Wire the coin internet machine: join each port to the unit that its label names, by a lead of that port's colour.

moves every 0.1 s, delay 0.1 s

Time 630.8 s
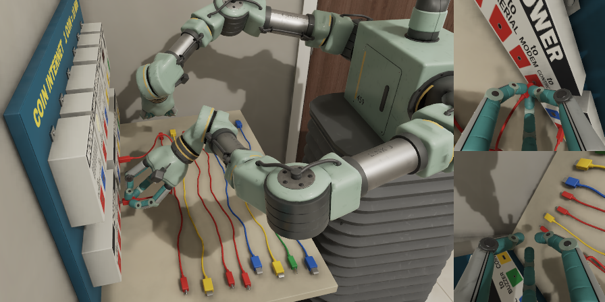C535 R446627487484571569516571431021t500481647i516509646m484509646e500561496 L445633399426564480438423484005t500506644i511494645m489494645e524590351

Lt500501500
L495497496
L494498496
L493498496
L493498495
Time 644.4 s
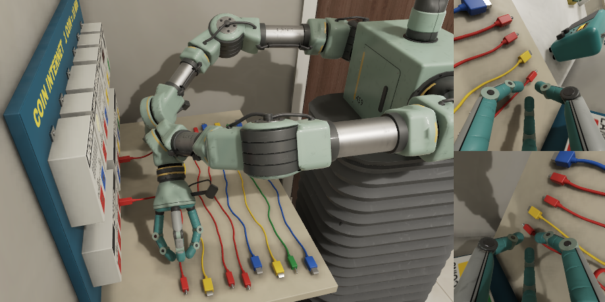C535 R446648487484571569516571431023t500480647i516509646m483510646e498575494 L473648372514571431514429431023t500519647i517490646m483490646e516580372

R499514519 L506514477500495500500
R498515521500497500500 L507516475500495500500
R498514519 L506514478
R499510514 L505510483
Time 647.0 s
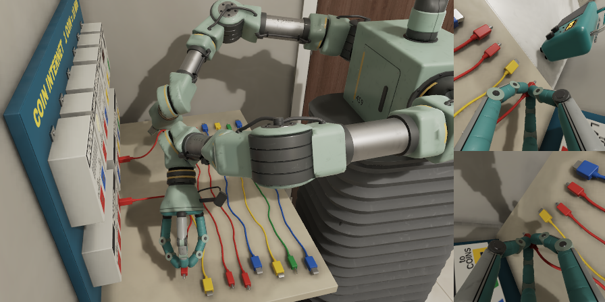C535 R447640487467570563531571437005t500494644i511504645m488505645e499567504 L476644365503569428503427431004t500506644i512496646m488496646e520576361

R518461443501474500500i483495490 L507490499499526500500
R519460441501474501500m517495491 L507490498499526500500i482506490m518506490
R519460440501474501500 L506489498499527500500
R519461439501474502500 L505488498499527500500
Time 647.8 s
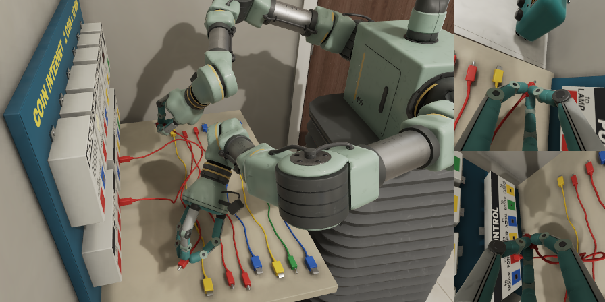C535 R457617451438568539558574464005t500494644i511504645m488505645e503551493 L478638365465567435467426441004t500506644i512496646m488496646e528578343

R519465437501475504500i482496490 L502486501499527502500t500495497
R518465437501475504500m518495490 L502487501498527502500
R517465438501474504500e503501480 L502487501498527502500e529521469
R515465439500474504500 L501488500498526502500m519505490
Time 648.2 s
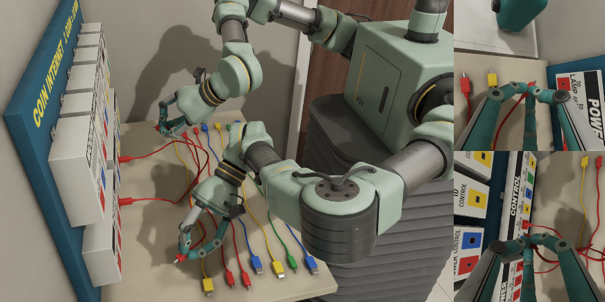C535 R461607431427565522562576481005t500495644i511505646m488505645e505547485 L478635365448567447453425453004t500505644i512495646m488495646e535582333

R511467439500474503500m517496491 L497489499499526502500
R505468440500474502500t500504498i482496490 L492491497499526502500
R497472442500475501500 L485494495499526503500t500496498i481505489m519504489
R489478446500476501500m518496490 L478496494499524503500
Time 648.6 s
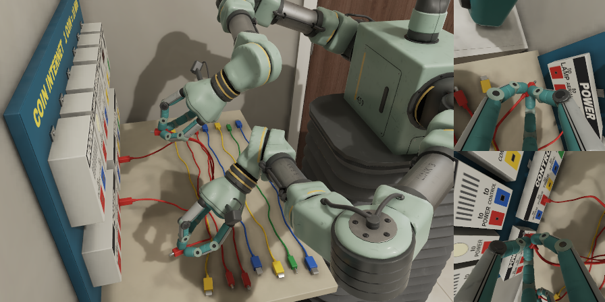C535 R465597412422562502562578498005t500495644i511505646m488505645e506548480 L477632365434565462444424467004t500505644i512495646m488495646e544587324

R479487456499480500500 L470500492499521503500
R472495466499485500500 L464503491499517502500m519504490
R469500478499490500500t500503498 L465505491
R471502487 L469504493499507501500
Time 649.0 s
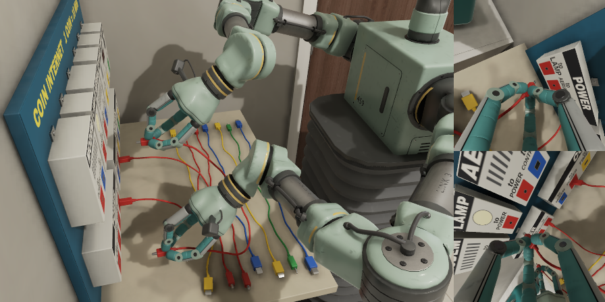C535 R460592396423563485561578512005t500495644i511505646m488505645e504554475 L469632363426563477440423481004t500505644i512495646m488495646e551589318

R480502494i481496489 L479502496t500497498
hold
Rt500503499 Lm519504489
Lt500497499i480504489
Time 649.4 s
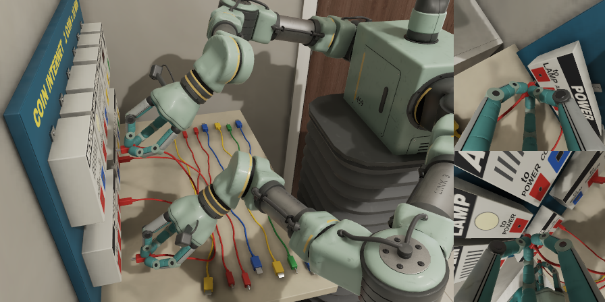C535 R452593392424563482561578515005t500495644i511505645m488505645e504559474 L460633361424563481439422485004t500506644i512495646m488495646e551590319

hold
Rt500502499
hold
Lt500498499m520504489
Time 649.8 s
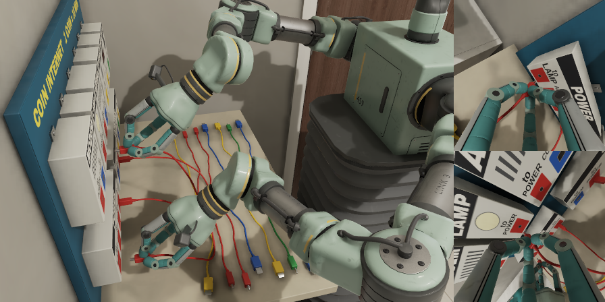C535 R452593392424562481561578515005t500494645i511505645m488505645e504559474 L460633361424562481439422485004t500505644i512495646m488495646e551590319

hold
R502498503 L501498502
Ri480497489
hold
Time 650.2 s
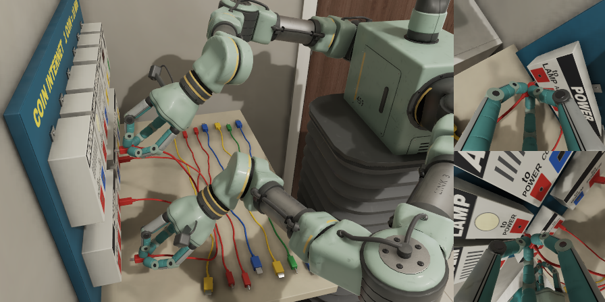C535 R452593392424562481561578515005t500494645i511505645m488505645e504559474 L460633361424562481439422485004t500506644i512495646m488495646e551590319

Rm519496490
hold
hold
R498498500501501498500 L496497500501499494500
R494497500502502496500 L492496500502498489500t500499499
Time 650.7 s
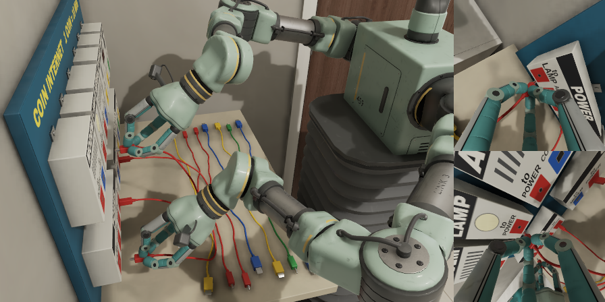C535 R452593393424562481561578515005t500494645i511505646m488505645e504559474 L460633361424563481439422485004t500506644i512495646m488495646e551590319

R491497499502502496500m519496489 L489495500502498488500i479504488
R490497499 L489496500
R491498499 L491497500
R493498499 L492497499
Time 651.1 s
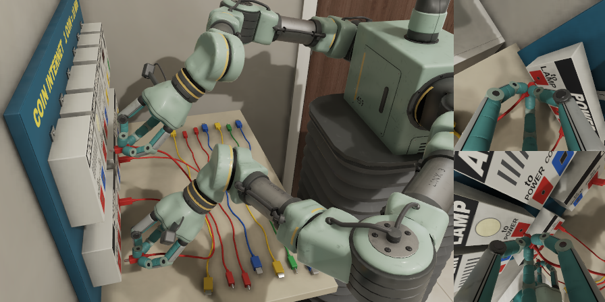C535 R449593392426565484564576515005t500494645i511505646m488505645e504559471 L457633360432571481432429483005t500506644i511495646m488495646e547587321

R494498500 L493497499
R494499501 L494498499t500498500
R494499501t500501499 L494498499m521504488
R494499501m520497489 L494498499
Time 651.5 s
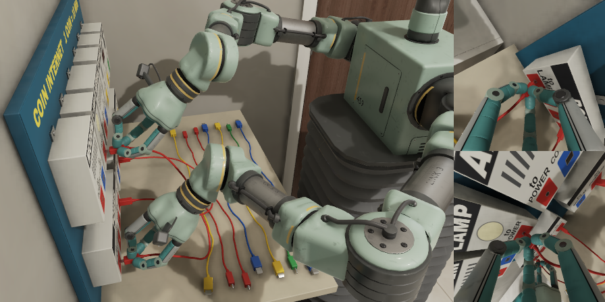C535 R447593392426566484564576515005t500495644i511505646m488506645e505559470 L455633360432571481431430483004t500505644i511494646m488495646e546586322

R494500501 L494499499
hold
Rt500501500 L496500499
R497500502
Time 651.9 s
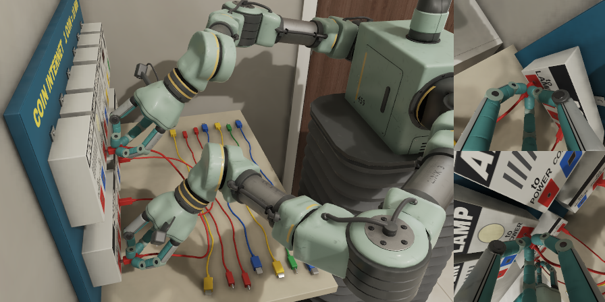C535 R447593391426566484564575515005t500495644i511506646m488507645e505560470 L454632359432571482431430483004t500504644i511493646m488494646e545586323

Rm519495489
Ri480495488
hold
hold
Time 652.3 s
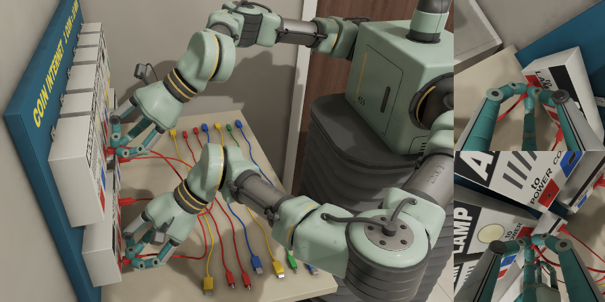C535 R446593391426566484564575515005t500495644i511506645m488507645e505560470 L454632359432571482431430483004t500504644i511493646m488493646e545587323

R497500502 L497500499
R495500502 L496500498
R494500502 L494500498
R492500501 L493500497
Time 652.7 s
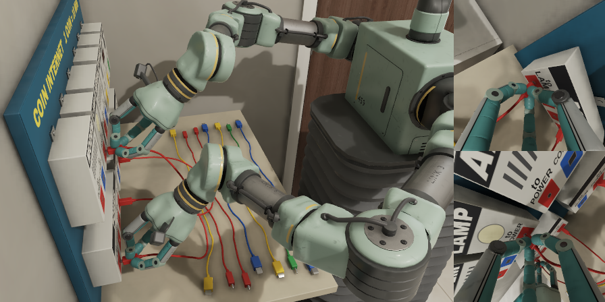C535 R446593391426566484564575515005t500495644i511506645m488507645e505560470 L454632359432571482431430483004t500504644i511493646m488493646e545587323

R491500501
R491501501 L493500497
Ri480495489
R492501502 Li479507488
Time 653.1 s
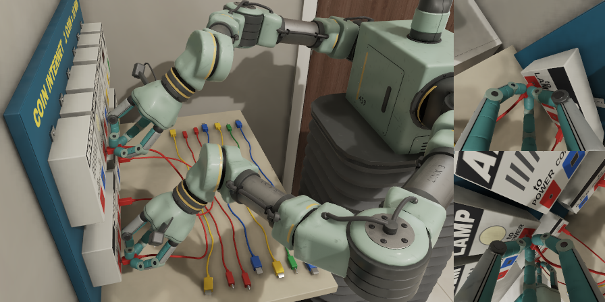C535 R446593391426566484564575515005t500496644i511507645m488508645e505561469 L454632359432571482431430483005t500503644i511492646m489492645e545587323

hold
R494501502
hold
hold
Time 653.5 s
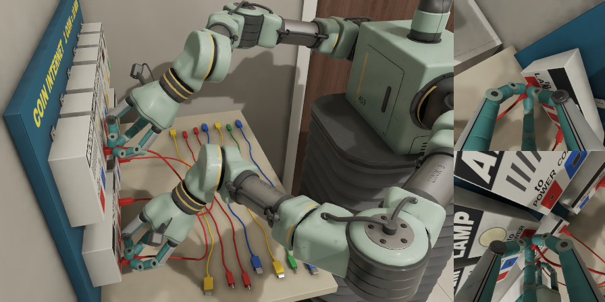C535 R445593391426566484564575515005t500496644i511507645m488508645e505561469 L454632359433572482431430483005t500503644i511492646m489492645e545587323

hold
L494500498t500499500i475510484m524509485
L493500498t500496497i471512480m528512481
Li472512480m527511482
Li472511481
L493500498t500490493i477514485m522514485
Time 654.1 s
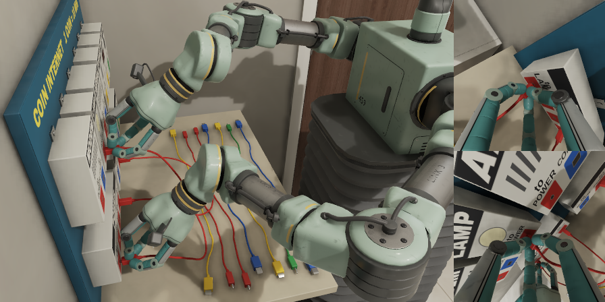C535 R445593391426566484564575515005t500496644i511507645m488508645e505561469 L453632359433572482431430483004t500503643i511492645m489492645e545587323

hold
L493500498
Lm523513485
Lt500492496
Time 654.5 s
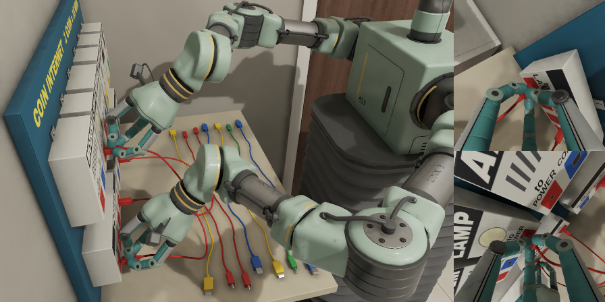C535 R445593391426566484564575515005t500496644i511507645m488508645e505561469 L453632359432571482431430483002t500501641i511494645m488493645e545587323

Lt500493496
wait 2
R497500502t500503499i475492484m523491486 L496500499i477511485m523512486
R498499502t500504498i474491483m524491485 L497499499
R500498501i475492484 L498499500499500502500t500494497i477511486m522511487
R501498501t500502499i481493489m518493490 L499498500t500496497i483508490m517509490
Rt500501500i493498497m507498497 L499498500499500503500t500499499i494503497m506503497
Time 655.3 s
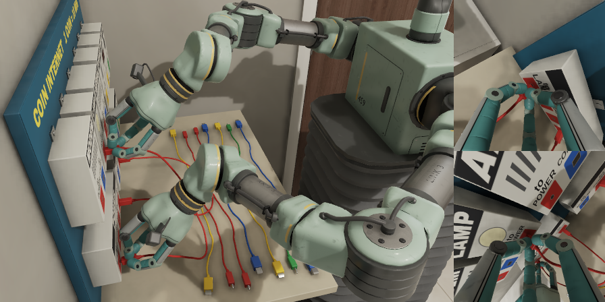C535 R445593391426566484564575515004t500496644i511507645m488507645e505561469 L453632359432571482431430483002t500500641i511494645m488493645e545586323

R502498501t500499500i501500500m500501500 L499498500499500503500t500501500i501500500m499500500
Rt500498500i501501500m498501500 L499498500499500503500t500502500i501499500m498499500
R502498502t500496500i502502500m498502500 L500499501499500503500t500504501i502499500m498499500
Rt500495501i503502500m497502500 Lt500505501i503498500m497498500
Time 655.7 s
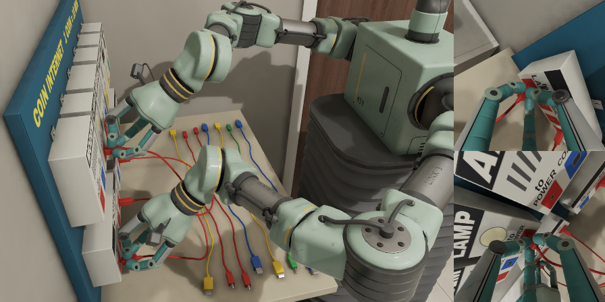C535 R445593391426566484564575515009t500495644i513508646m486508645e505560469 L452632359430569481433428484006t500502641i514493646m486492646e545587323

Rt500489501i506503500m494503500 Lt500512503i506496500m494496500
R503498502t500489502i504502501m494503501 Lt500513503i504497500m496497500
Ri501501501m498501502 Lt500511503i501499501m499499501
Rt500496501m501499501 Lt500507502i500500501
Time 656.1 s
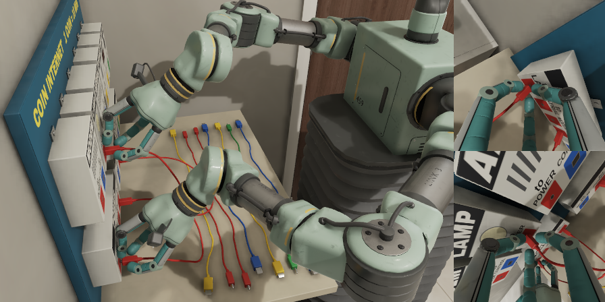C535 R445593391426565484564576515024t500483646i518510646m481511646e505560469 L452632359429568481434427484021t500514644i518490646m482489646e546587322

Rt500497501 Lt500507503
Rt500497501 Lt500508503
R502497502t500497501 L504498501500500501500t500509503
R504495502t500496501 L508498502501501502500t500509503
R507492503 L514501504500501506500t500509503
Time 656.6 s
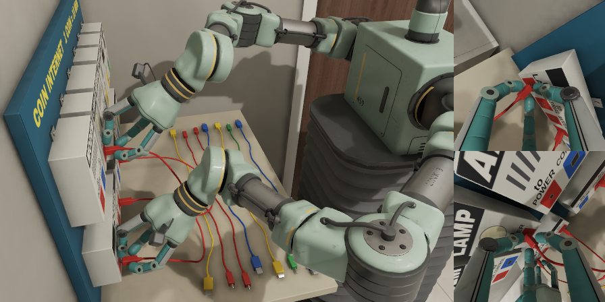C535 R445593391426566484564576515023t500482646i517510647m482510646e505560469 L453632359429568481434427484022t500517645i518490647m482490647e546588322

R510489504 L519504505498501510500t500503502i497501500m502501500
R510490503t500498501 L520507506497501512500t500496500i495503500m504503500
Rt500501500 L517508505497500513500t500493499m504503500
L511506504497500513500t500493499i495503500m505503500
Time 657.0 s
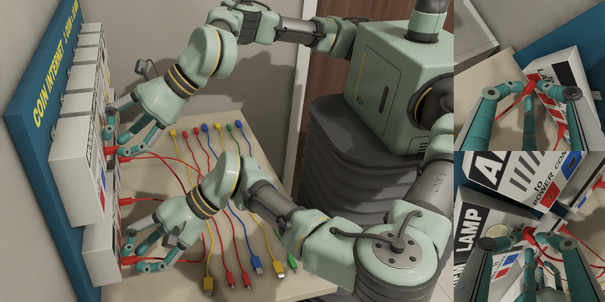C535 R447590392426565484564576515026t500478647i517510647m482510646e505558470 L457633360424562481440422485023t500522647i516491647m484491647e550590320

R502498502 L506505503497500512500t500494500i495503500m505503500
L503504502497500512500t500495500i495503500m505503500
L502502502497500512500t500495500i495503500m505503500
L501501501497500513500t500495500i495503500m505503500
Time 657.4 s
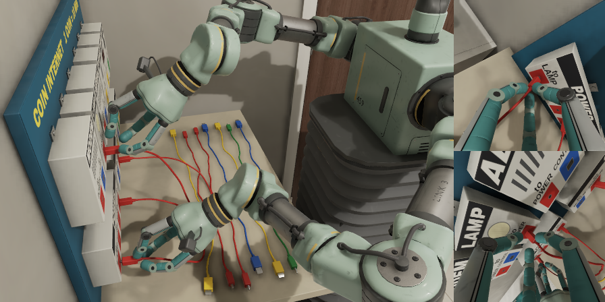C535 R448590392426565484564576515025t500479647i517510647m482510646e505558470 L459635360417551479450414488009t500513647i510494647m490494647e552596319

L501500501497500513500t500499500i494503500m505503500
L500499501497500513500t500498499i496502498m504502498
L498497501497500513500t500493497i489506494m510506494
L498496501497500510500
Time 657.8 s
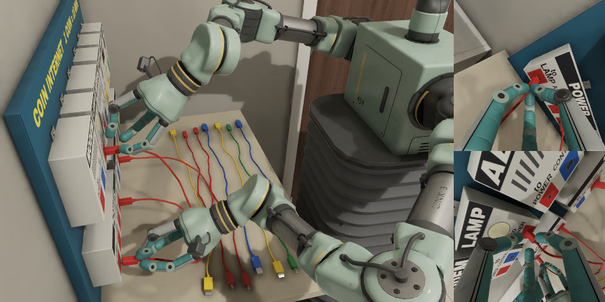C535 R448590392426565484564576515025t500479647i517510647m482510646e505558470 L460635360411540478461408490003t500510647i508496649m491496648e554601318

L498496501498500507500
hold
hold
hold
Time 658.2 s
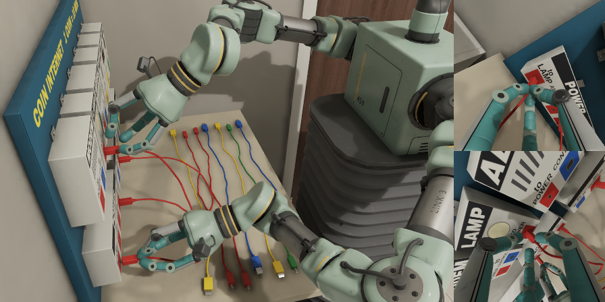C535 R448590392426565484564576515025t500479647i517510647m482510646e505558470 L460635360408532477469405492000t500507646i507496648m492496647e555604319

hold
L497497500
L496496500
L494496499
L492495498
L490495496
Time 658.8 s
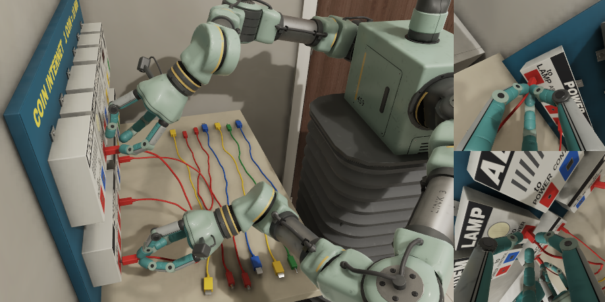C535 R448590392426565484564576515025t500479647i517510647m482510646e505558470 L459635360408531477470405492000t500507646i507496648m492496647e555604319

L488495495t500495497i489506494m511505494
L487496494i488507493m512506493
L486496494t500494497i487507493m514507493
L487497496t500493497i486508492m515507492
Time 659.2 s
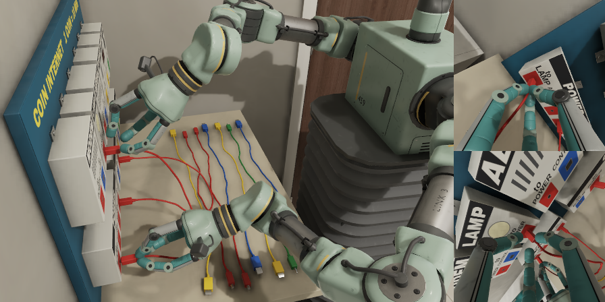C535 R449589392426565484564576515025t500479647i517510647m482510646e505558470 L458634360408531477470405493000t500506645i507496647m491496647e555603319

L488495495t500493496i485509491m516508491
L488494495t500493496i484510490m517509490
Lt500492495i483511489m518510489
Li482511488m519511488
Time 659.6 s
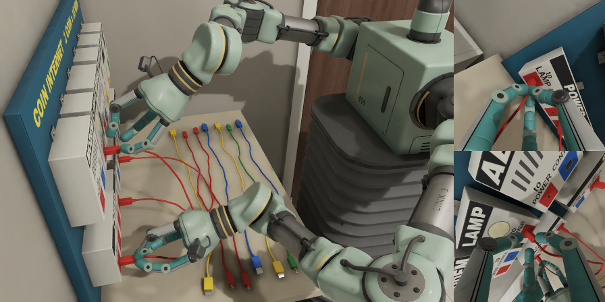C535 R449589392426565484564576515025t500479647i517510647m482510646e505558470 L458634360408532478469405492000t500505644i507495647m491495647e555603319

Lt500494497i484510490m517509490
Lt500498499i490507494m512506494
Lt500499500i491507495m511506495
L490495496
L495497498
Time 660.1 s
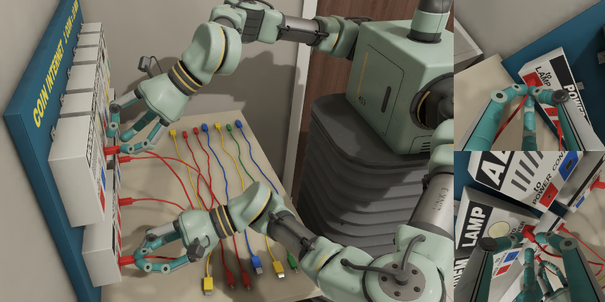C535 R449589392426565484564576515025t500479647i517510647m482510646e505558470 L457634360408532478468405492000t500505645i507494647m491495647e554603319

L500498500i491507495e499500501
L501498501t500502500i495504497m507504497e499498500
L501498501t500509501i503500498m499499498e499498500
Lt500513501i508496499m493496499
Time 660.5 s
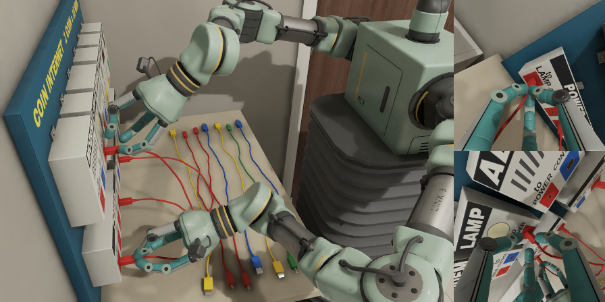C535 R448590392426566484564575515025t500479647i517510647m482510646e505558470 L458634360408532478469405492001t500507645i508495647m491495647e554603319

Lt500511502i509495500m492495500
Lt500506501m493495501
Lm497498501
Li501500500m500499500
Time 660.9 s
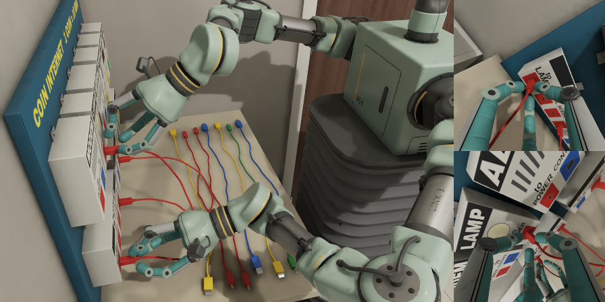C535 R448590392426565484564576515025t500479647i517510647m482510646e505558470 L457634360408531477470405493022t500518647i516490646m483490647e554603319

hold
L502499502
L503498502
L505498503
L508497503
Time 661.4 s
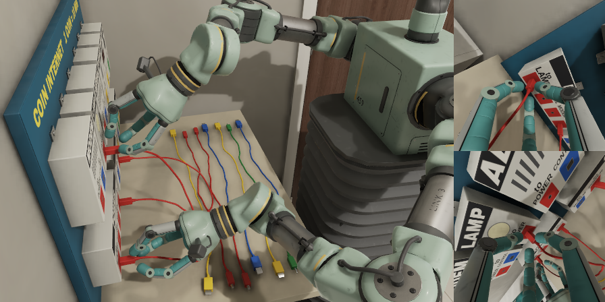C535 R448590392426565484564576515025t500479647i517510647m482510646e505557470 L458634360408531477470405493022t500519647i517491646m483490647e554603319

L511496503
R503498502t500499500i502501500m499501500 L513495504500500499500t500503500i502499500m498499500
R509494503500500499500 L515493504501500496500
R517489505500500498500 L517490505502499491500
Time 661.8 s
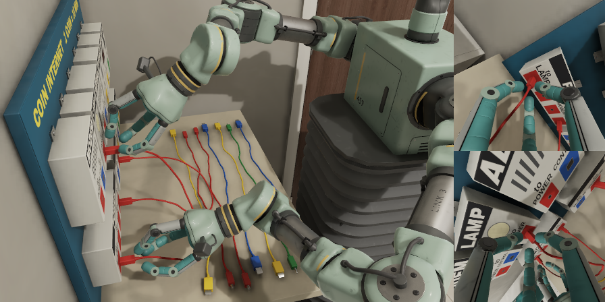C535 R448590392426566484564576515025t500479647i517510647m482510646e505558470 L460634360408531477470405493023t500519647i517490646m483490647e555603318

R526483508t500499500 L521485506504498485500i501499500
R534480510500501497500 L527482508505497480500
R540481513501502496500 L533481510506495477500
R544485517501505495500 L540482511507493476500
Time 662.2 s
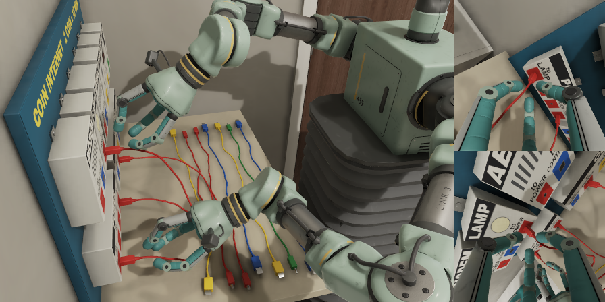C535 R454586393427567484565574515028t500478647i519511647m481511646e505554473 L466631361412542477459409489027t500522647i519489646m482489647e556599317

R540493523501509494500 L549486512507490477500
R534503528501512493500 L558491513507487478500
R522513533501515493500 L559496513506482483500e482470510
R512521537501517493500 L556498512505478488500e477466515
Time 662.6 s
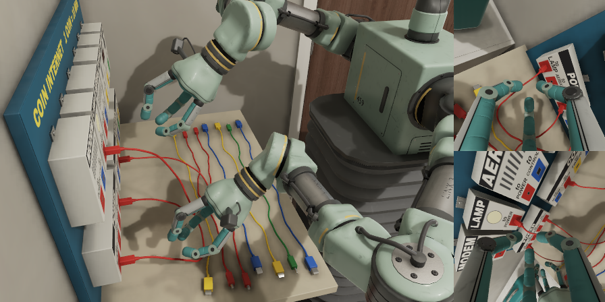C535 R466584399430571489570571511028t500478647i519511647m481511646e508545476 L479627364427563474441423478027t500522647i519489646m482489647e553590317

R503527539500518493500 L550500511503475492500
R497531540500518494500 L545502510502474494500
R494533540500518495500 L542503510501473496500
R491533540500518496500 L539504509501472497500
